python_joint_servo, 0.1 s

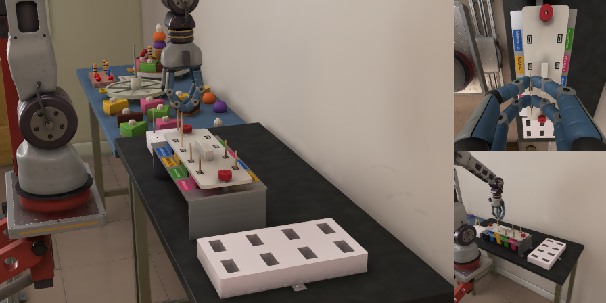R joints 0 -8 132 0 56 0, 594 1 243, 0 0 -100, 100 0 0, 0, tips 18 -5 145, 18 7 146, -18 5 145, -18 -4 145. Torso joints 413. Camera 222 -1509 698, 28 89 -35, 95 -31 -1
arm.servo_j([-0.002, -0.142, 2.311, 0.000, 0.972, 0.005])
arm.gripper.move(0.000)
arm.move_thumb(0.018, -0.005, 0.145)
arm.move_index(0.018, 0.007, 0.146)
arm.move_middle(-0.018, 0.005, 0.145)
arm.move_ring(-0.018, -0.004, 0.145)
torso.move(0.413)

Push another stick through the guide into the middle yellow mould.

arm.servo_j([-0.010, -0.142, 2.320, -0.012, 0.957, 0.020])
arm.gripper.move(0.001)
arm.move_thumb(0.018, 0.017, 0.132)
arm.move_index(0.018, -0.025, 0.125)
arm.move_middle(-0.018, -0.025, 0.125)
arm.move_ring(-0.018, 0.026, 0.125)
